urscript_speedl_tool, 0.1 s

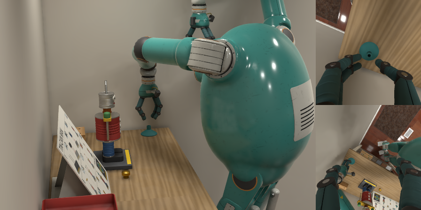R 164 365 2141, 1 100 1, 70 0 -72, 126, tips 0 -75 146, 12 74 147, -12 74 147. L -50 663 2178, 0 100 1, -87 0 -50, 31, tips 0 25 145, 12 -24 146, -12 -23 146. Base. Camera 745, 0 27 96, 100 2 0

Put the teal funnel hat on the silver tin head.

speedl(in_tool([0.000, 0.000, 0.000, 0.00, 0.00, 0.00]), a=5) # right
rq_move(0) # right
set_thumb([0.000, 0.000, 0.000]) # right
set_index([0.000, 0.000, 0.000]) # right
set_middle([0.000, 0.000, 0.000]) # right
speedl(in_tool([0.003, 0.004, 0.031, 0.00, 0.00, 0.00]), a=5) # left
rq_move(192) # left
set_thumb([0.000, 0.000, 0.000]) # left
set_index([0.000, 0.000, 0.000]) # left
set_middle([0.000, 0.000, 0.000]) # left
set_base([0.000, 0.000, 0.00])
